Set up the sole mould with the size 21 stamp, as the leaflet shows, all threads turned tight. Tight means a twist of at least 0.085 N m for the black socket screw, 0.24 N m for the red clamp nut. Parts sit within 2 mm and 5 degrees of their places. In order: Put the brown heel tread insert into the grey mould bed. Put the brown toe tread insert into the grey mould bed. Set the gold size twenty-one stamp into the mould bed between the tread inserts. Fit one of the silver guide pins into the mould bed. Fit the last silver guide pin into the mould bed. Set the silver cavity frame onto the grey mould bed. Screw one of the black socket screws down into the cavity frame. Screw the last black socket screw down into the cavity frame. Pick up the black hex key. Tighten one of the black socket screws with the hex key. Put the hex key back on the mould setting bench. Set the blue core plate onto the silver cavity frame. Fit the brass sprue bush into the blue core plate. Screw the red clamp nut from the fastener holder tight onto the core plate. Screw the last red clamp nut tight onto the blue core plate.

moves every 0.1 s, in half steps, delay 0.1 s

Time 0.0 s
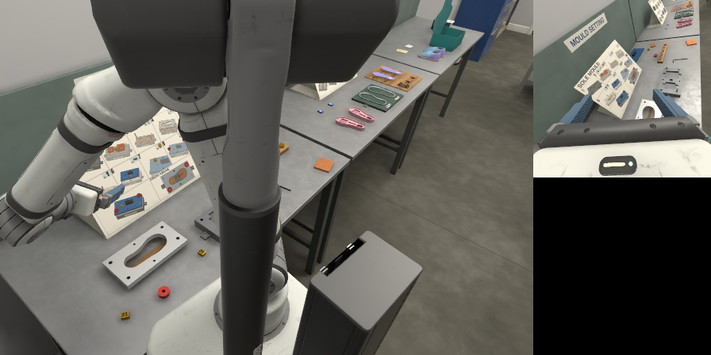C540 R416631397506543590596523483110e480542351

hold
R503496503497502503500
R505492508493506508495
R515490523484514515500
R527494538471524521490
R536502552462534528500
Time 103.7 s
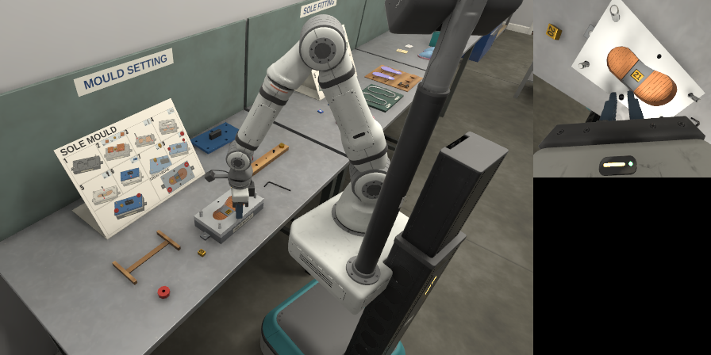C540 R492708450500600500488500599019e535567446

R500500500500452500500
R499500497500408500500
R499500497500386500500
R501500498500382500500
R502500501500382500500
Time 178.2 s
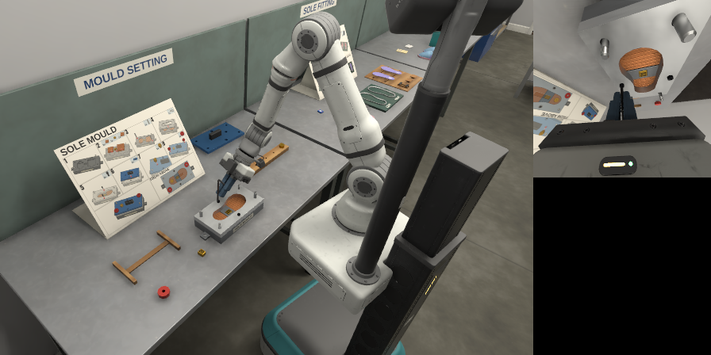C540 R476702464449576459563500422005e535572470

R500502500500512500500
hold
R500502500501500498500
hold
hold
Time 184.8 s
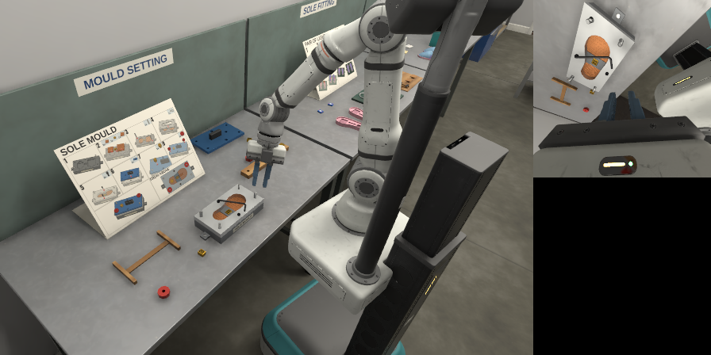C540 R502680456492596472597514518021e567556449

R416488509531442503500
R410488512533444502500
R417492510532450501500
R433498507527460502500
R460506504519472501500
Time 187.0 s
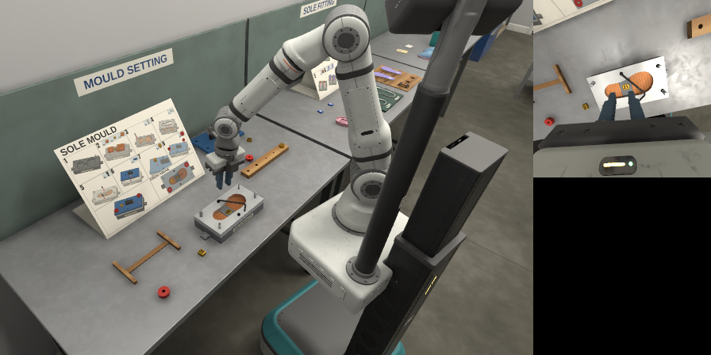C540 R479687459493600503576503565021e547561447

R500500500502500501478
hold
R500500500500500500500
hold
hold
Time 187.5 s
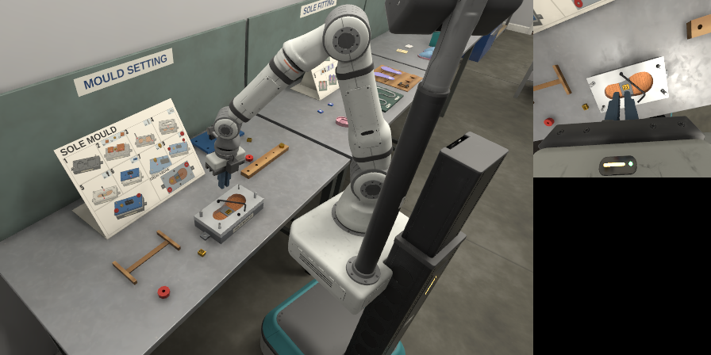C540 R479687459493600504576503565000e547561447

hold
hold
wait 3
R502500501499510502500
R502502501497524501510
R506504502496544500506
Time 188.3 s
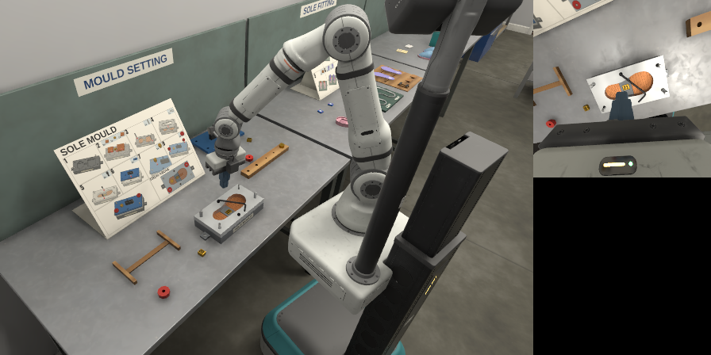C540 R479687460492600504581504559000e547561447

R507508505496560500508
R507510505495570502500
R508510503493574502508
R509510503493574502500
R509512505493574502503
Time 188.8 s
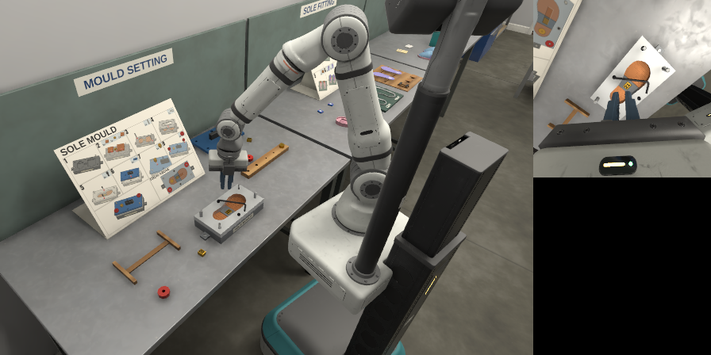C540 R481689460493600502600507500010e547562448

R509512505495576502500
R507512505495576502503
R508512503493576502500
R509514503494576500500
R509514505494576500500
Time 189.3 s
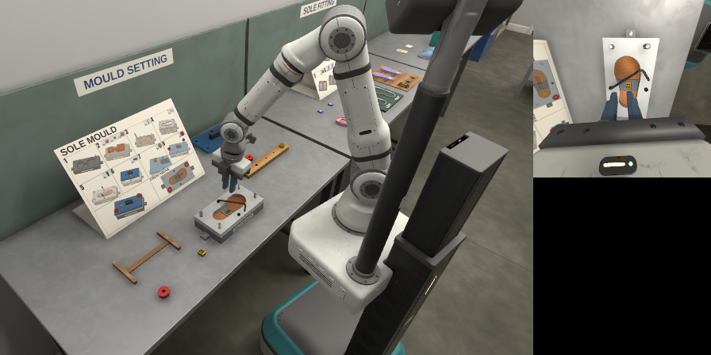C540 R484693462493600502576507435016e545562449

R507516505493574502500
R507516505493574502500
R509518503494574500500
R509520503494572500500
R507522505494566500500
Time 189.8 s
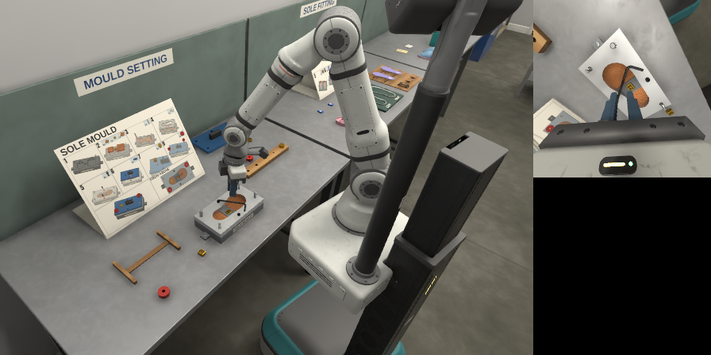C540 R486698463493600501518502402016e543563450

R503520503496548500500
R502518501497528501500
R503510499500512500500
hold
R500500500
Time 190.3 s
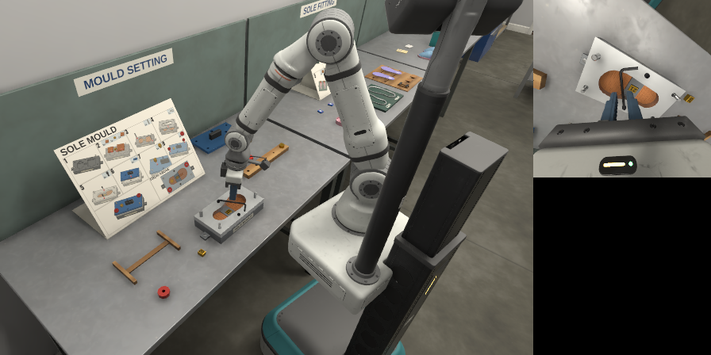C540 R486701463493600501493500400016e540565451

hold
hold
R500506500
R500514500
R501524498
R499528497
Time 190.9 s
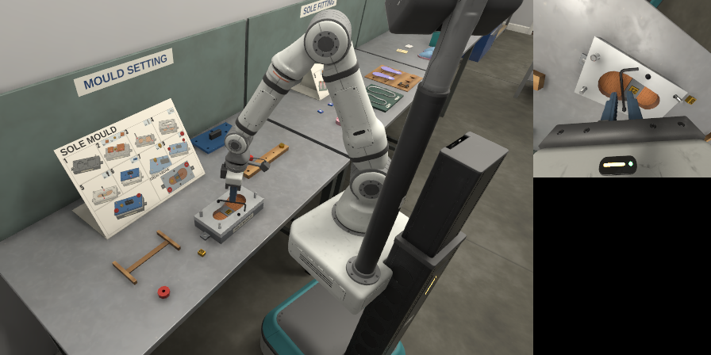C540 R486704463493600501493500400016e538566452

R498524499
R500516500
hold
hold
R500500500
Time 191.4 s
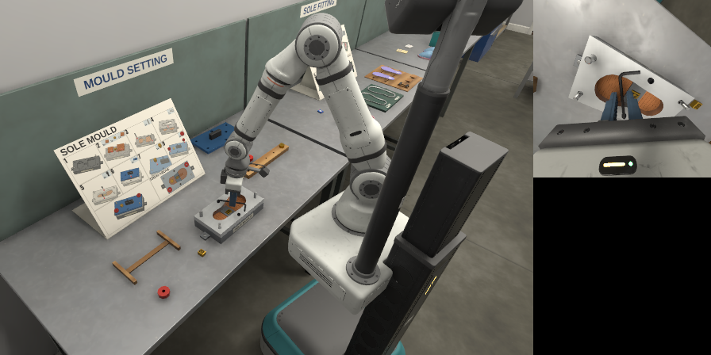C540 R486708463493600501493500400016e534568453

R500500500501500498484
hold
hold
hold
hold
hold
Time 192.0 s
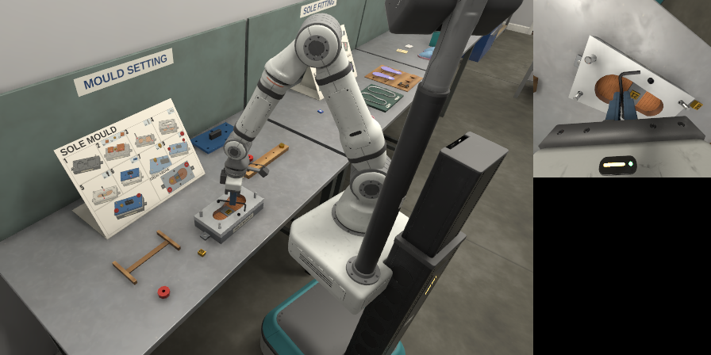C540 R486708463494600501493500400005e534568452

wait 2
R500488500
R499474502500498500500
R495460513500488500500
R487454529501474498500
R477460551501454496500
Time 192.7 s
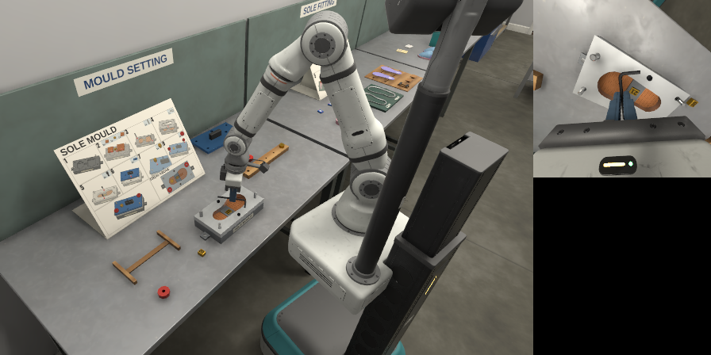C540 R485702465494600501500501400005e539565453

R471474568504438495500
R468494575504430495500
R468512575502428494500
R469534572501430496500
R473554562501438496500
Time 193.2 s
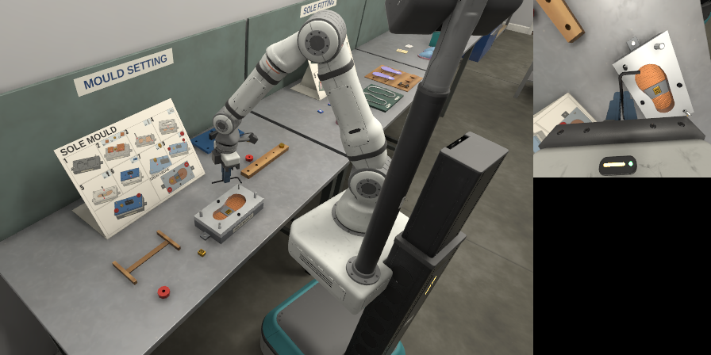C540 R477699483498600500555501416005e533571462

R479570545501454498500
R485576529501470498500
R493564514502484501500
R499544504
R502528501
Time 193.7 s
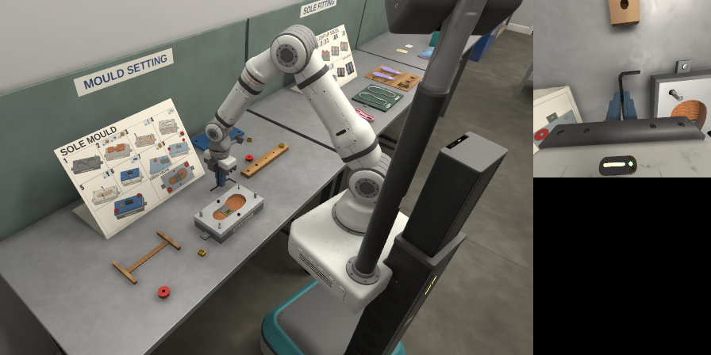C540 R473717492500600500578500438005e521582470

R500518500500500500500
R500510500
hold
hold
R500500500500500500513
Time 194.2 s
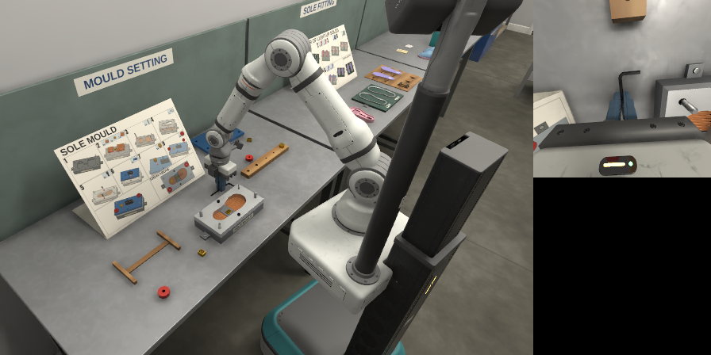C540 R473720492500600500578500438005e519583471

hold
hold
hold
hold
R500500500
R500498500
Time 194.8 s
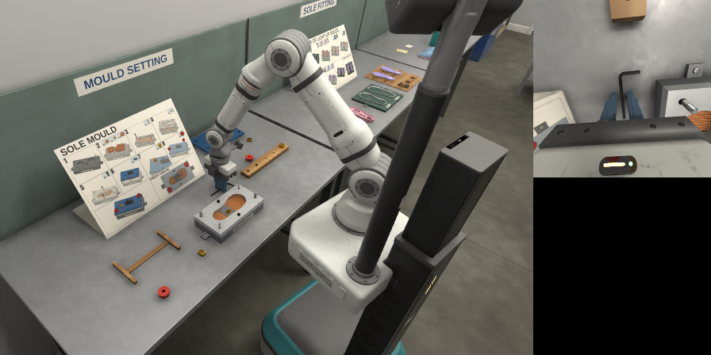C540 R473720492500600500578500438018e519583471

R500488500500502500500
R500480500498508499500
R501482496494530500500
R500490496487554500500
R498494495484568498500
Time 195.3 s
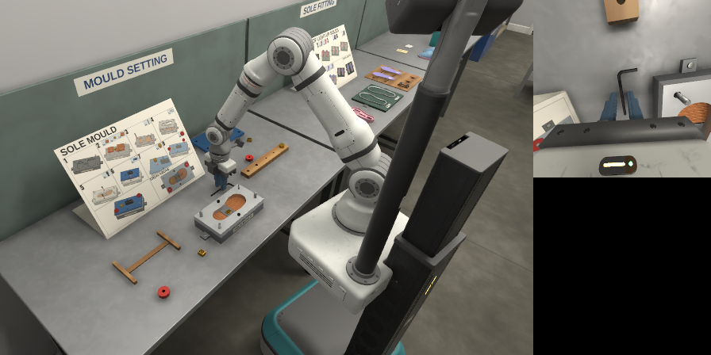C540 R473717492500600497568498427018e521582471

R498494495482574496500
R498494493481574495500
R498496493479574494500
R498496495479572492500
R496496494478572490500
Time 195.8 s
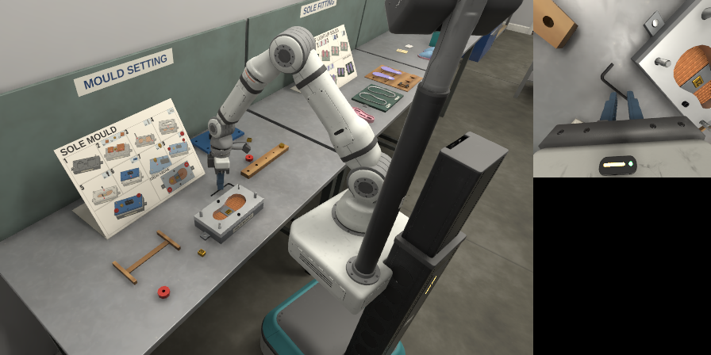C540 R473716490496598481506481402018e522583476

R496494492476572489500
R498494495474572488500
R498494495474570488500
R496496494473568486500
R494496493471568485500
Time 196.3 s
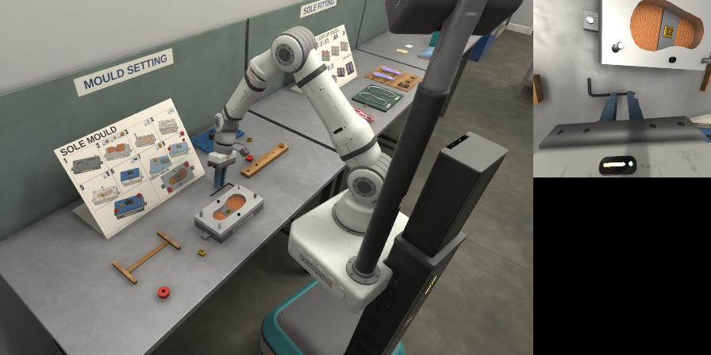C540 R472714489488593464443464426018e524584481

R495494496470568484500
R496494494468568484500
R495494496466566481500
R495494496465564480500
R494494498465564480500
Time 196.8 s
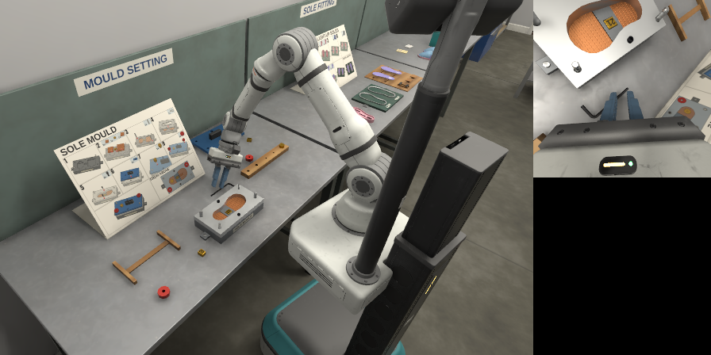C540 R470713487474582449407465492018e525587487

R495494496463562480500
R495494496461560479500
R494494498461558479500
R494494498463554480500
R496494499471540485500
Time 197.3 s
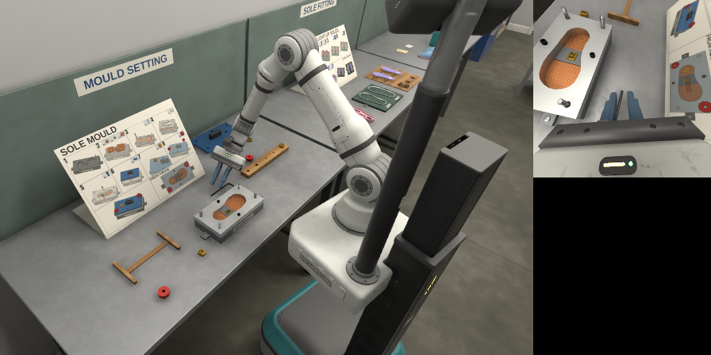C540 R469712486457569442415491552018e527589492

R498496499480526490500
R498498499
R500500500496504499500
R500500500500500500500
hold
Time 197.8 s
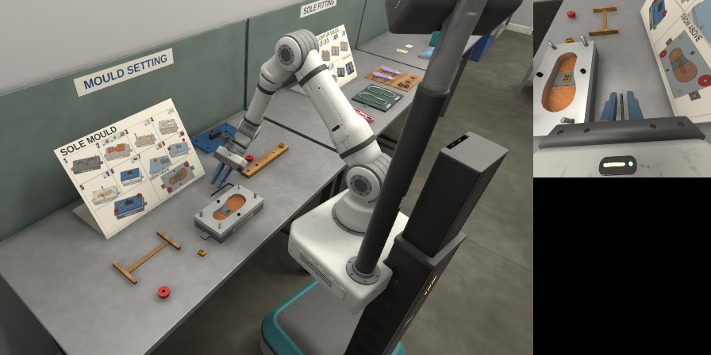C540 R469711486453565441422501563018e527590493

hold
R502508501
R504518500
R504528500
R502530501
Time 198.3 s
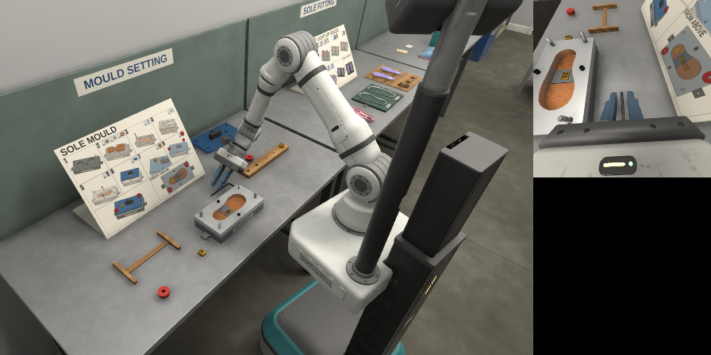C540 R469715486453566441422500562018e526592494

R502526501
R502518501
hold
R500502500
R500502500500500500482
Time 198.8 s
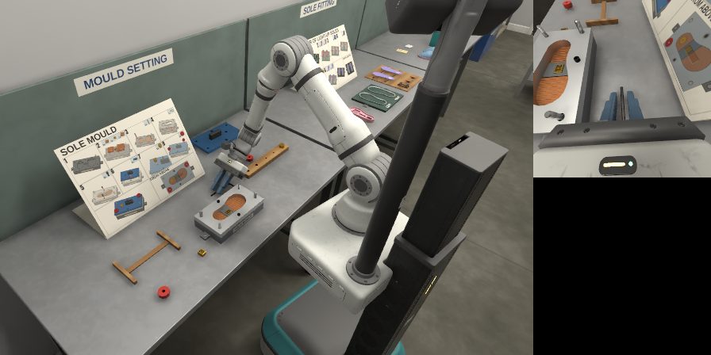C540 R469718486453566441422500562018e524595496

hold
hold
hold
hold
hold
R500490500
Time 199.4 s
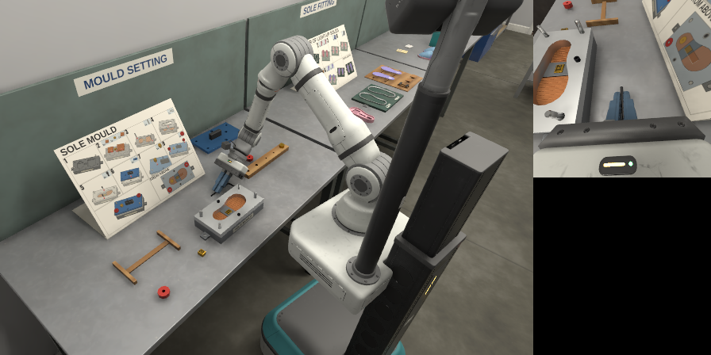C540 R470718486453565441422500562005e524595496

R499478497502498501500
R500466494508486512500
R501462492517472523500
R502466488524456532500
R503472486529448536500
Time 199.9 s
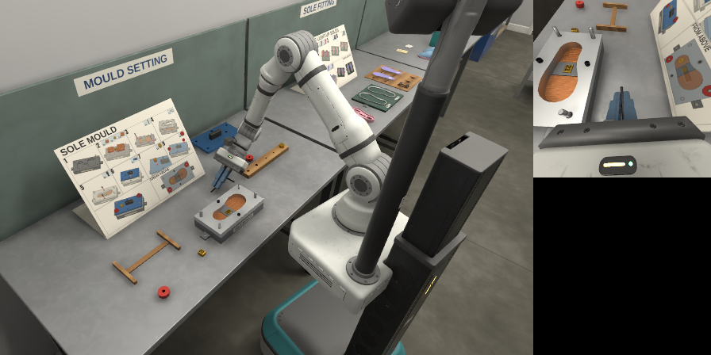C540 R470711485455565439413482545005e527589492

R504476484530444541500
R502478484528442540500
R502482484526440539500
R504484484525440541500
R506484485524442543500
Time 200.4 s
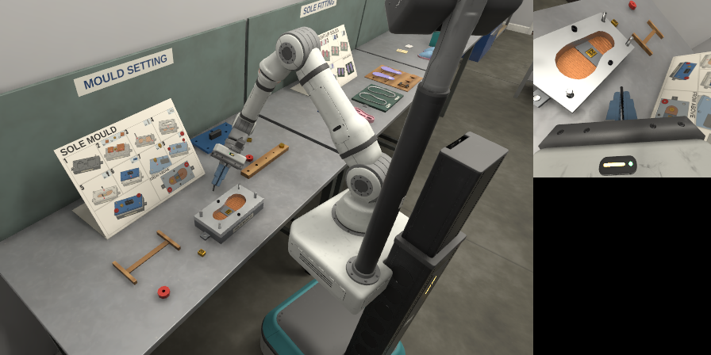C540 R470705480466566434421441482005e527586489

R504484484524442543500
R502486484523440543500
R504488484521438542500
R506488485519440541500
R504488484518440543500
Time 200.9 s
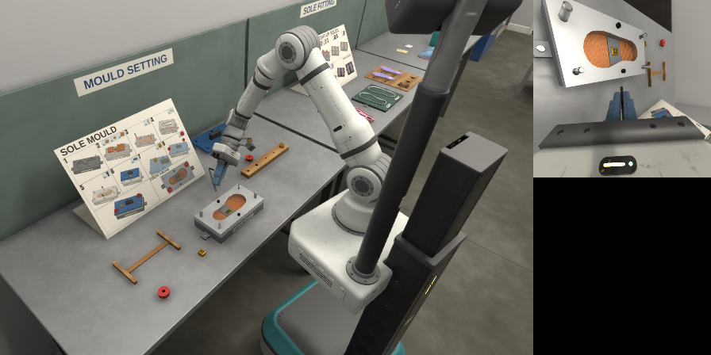C540 R471702477476568431466427440005e526585485

R504490484516438542500
R504490484516438542500
R506490485514438543500
R506490485512438543500
R505492487510438542500
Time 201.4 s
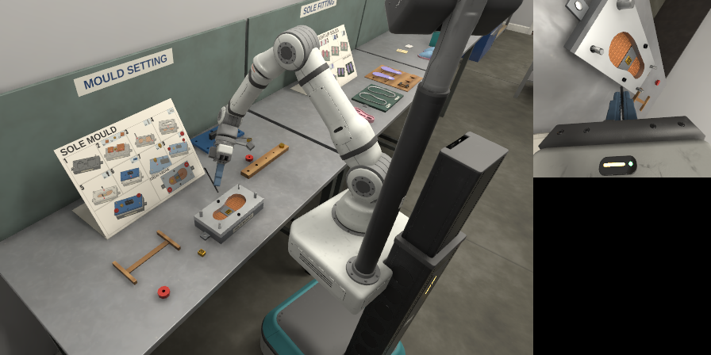C540 R472699473489571430533436430005e525584482

R503492486508436541500
R504492484508436541500
R505494487506436541500
R505494487504434540500
R505496487502434539500
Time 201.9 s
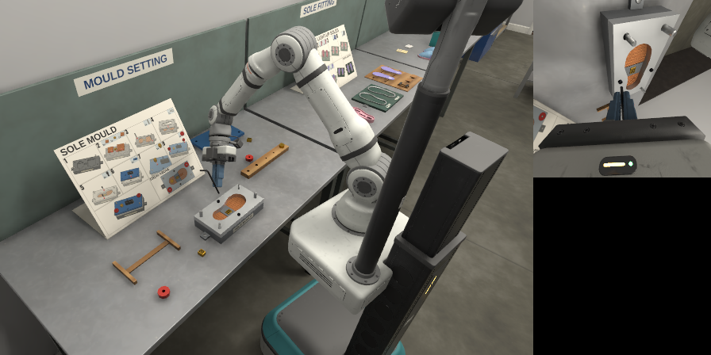C540 R473698469504573432586463465005e523583478

R505498487501434539500
R505498487499434536500
R505502487496436535500
R504506489495440530500
R503510492494456521500
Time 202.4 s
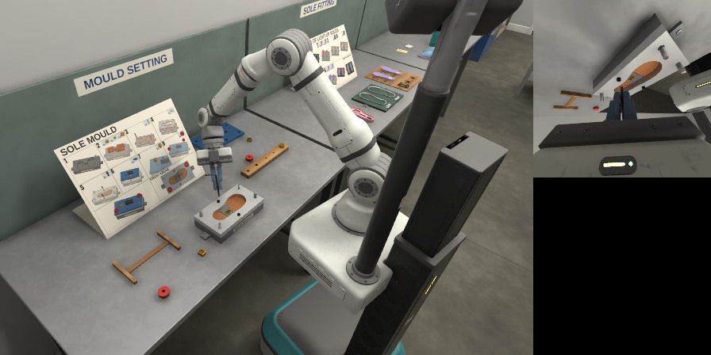C540 R475698466519576437597494522005e519585474

R502512494496474511500
R501508498498488506500
R500502500
hold
hold
hold
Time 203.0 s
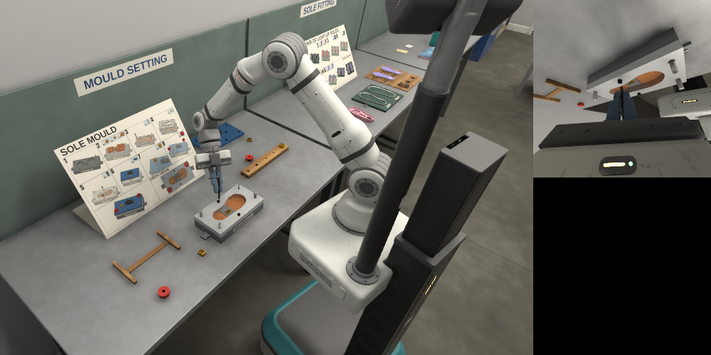C540 R475700465522576438594500534005e518586474

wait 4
R498506499
R496512500
R496512500
R498510499
R500508500
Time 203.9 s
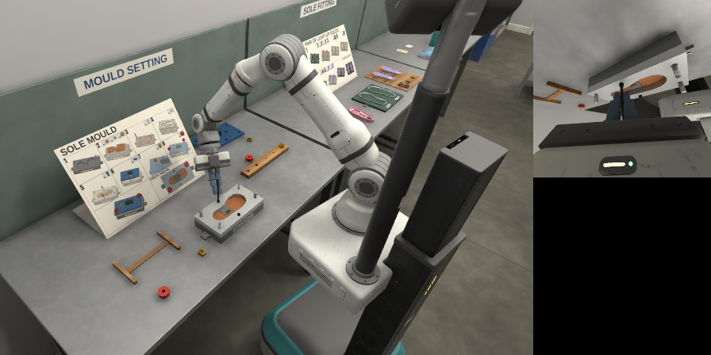C540 R474702465522576438594500534005e516588474

R502508501
hold
hold
R500506500
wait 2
R500504500503504499500
R500502500502510501500
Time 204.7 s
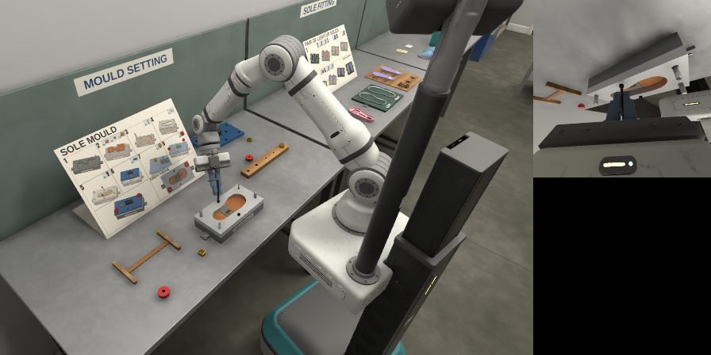C540 R474702465522575438594500534005e516588475

R502502501502516501500
R502502501502520501500
R502502501500522500500
R502502501500524500500
R502502501501524498500
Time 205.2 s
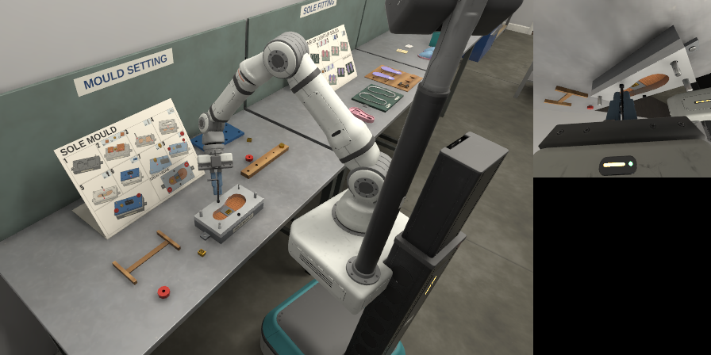C540 R474702465511575435598500518005e520585476

R500502500501522498500
R500502500500522500500
R500502500502522501500
R503502499502522501500
R503502499500522500500
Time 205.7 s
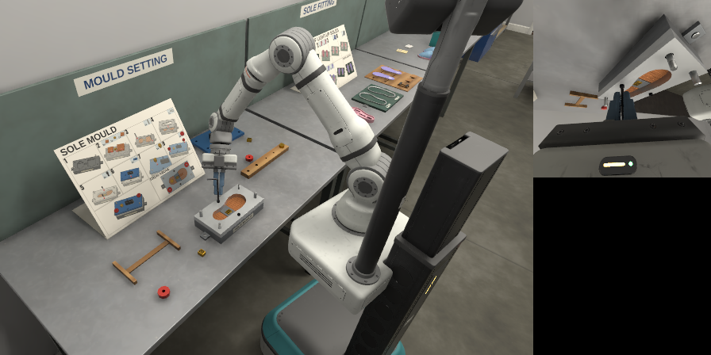C540 R474702465498576435600500497004e523582476

R502502501500522500500
R500502500501518498500
R500502500501510498500
hold
hold
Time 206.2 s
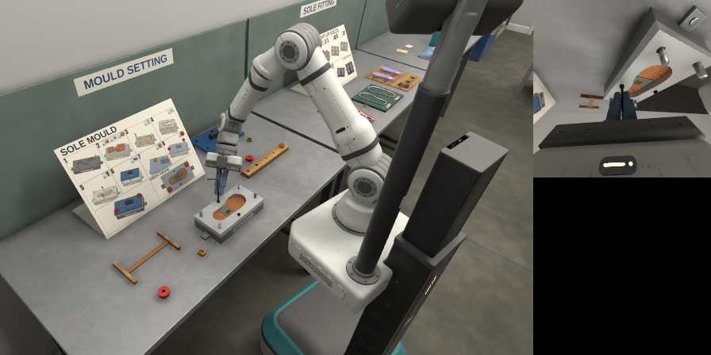C540 R475702465489576435598500483004e525581476

R500502500500494500500
R501502498500490500500
R499502497502486501500
R501502498502486501500
R501504498
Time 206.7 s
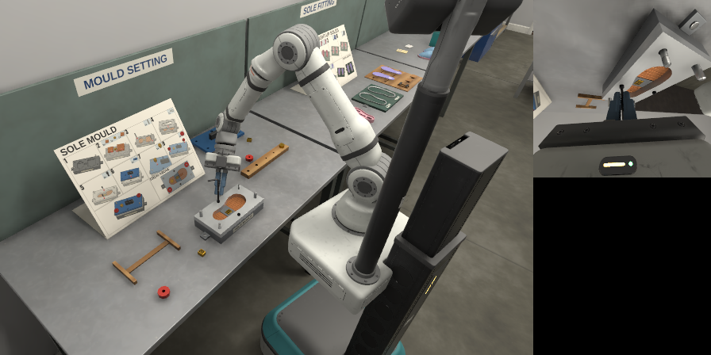C540 R475702465494576435600500490004e524582476

R501506498500496500500
hold
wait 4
R501502498500500500518
hold
hold
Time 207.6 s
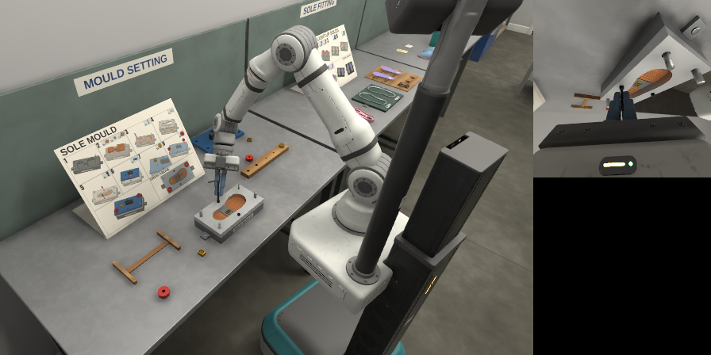C540 R475703465495576435600500493007e523582476

hold
hold
hold
R500496504
R500488511
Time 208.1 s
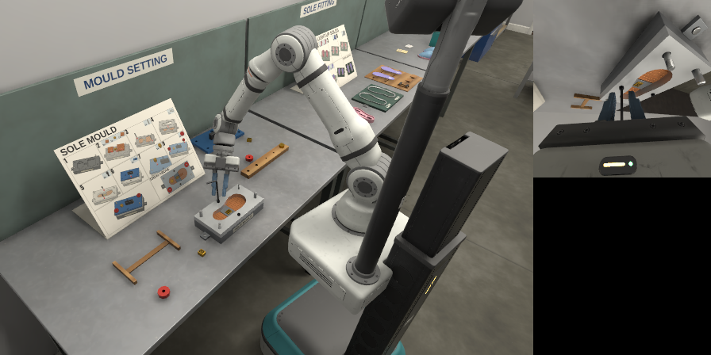C540 R475703465495576435600500493022e523582476

R501478515
R501472515
R500462511503500503500
R499452504507502505500
R498442499509504503500
